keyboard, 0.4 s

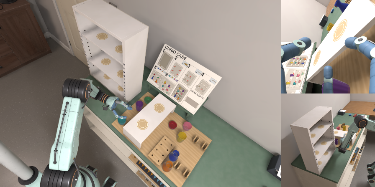R -20 923 506, 88 9 -46, -7 100 5, 65, tips 0 -40 147, 35 20 147, -35 20 147. Base. Camera 1071, 5 82 57, 100 -7 0

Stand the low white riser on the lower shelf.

> f6 x1
